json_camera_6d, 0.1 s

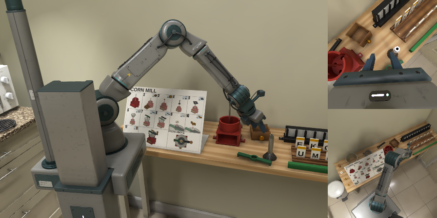R 419 82 1237, 55 61 57, 49 31 -81, 43. Base. Camera 727, -6 -92 -39
{"arm": {"position": [0.419, 0.082, 1.237], "rotation": [0.676, -0.727, 0.124, 0.488, 0.314, -0.814], "gripper": 0.043}, "base": [0.000, 0.000, 0.000]}

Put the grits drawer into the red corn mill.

{"arm": {"position": [0.427, 0.068, 1.248], "rotation": [0.593, -0.771, 0.231, 0.631, 0.267, -0.728], "gripper": 0.043}, "base": [0.000, 0.000, 0.000]}
